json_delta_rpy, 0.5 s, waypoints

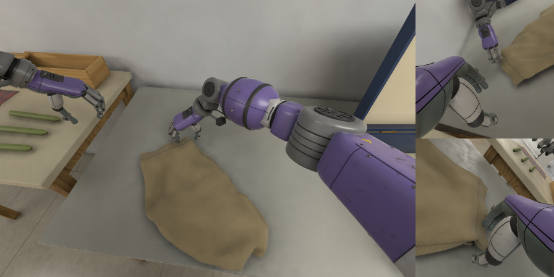R 582 77 32, 11 2 -99, -14 99 0, 53, tips 15 13 124, 21 80 125, 4 81 126, -13 81 122. L 536 345 182, 0 0 -100, -43 90 0, 50, tips 15 -14 124, 21 -79 125, 4 -79 125, -13 -79 122. Base. Head 0 50. Camera 173 0 516, 64 0 -77, 0 -100 0

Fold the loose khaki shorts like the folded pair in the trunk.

{"right": {"position": {"x": -0.1, "y": 0.2, "z": -10.4}, "rotation": {"roll": 0.0, "pitch": -0.1, "yaw": 0.0}, "grip": 0.52, "thumb": {"thumb_x": 0.0, "thumb_y": 2.0, "thumb_z": 0.0}, "index": {"index_x": 0.0, "index_y": -2.0, "index_z": 0.0}, "middle": {"middle_x": 0.0, "middle_y": -2.0, "middle_z": 0.0}, "ring": {"ring_x": 0.0, "ring_y": -2.0, "ring_z": 0.0}}, "left": {"thumb": {"thumb_x": 0.1, "thumb_y": -0.5, "thumb_z": 0.0}, "index": {"index_x": -0.1, "index_y": 0.5, "index_z": 0.0}, "middle": {"middle_x": 0.0, "middle_y": 0.6, "middle_z": 0.0}, "ring": {"ring_x": 0.0, "ring_y": 0.1, "ring_z": 0.0}}, "head": {"pan": 0.0, "tilt": -0.1}}
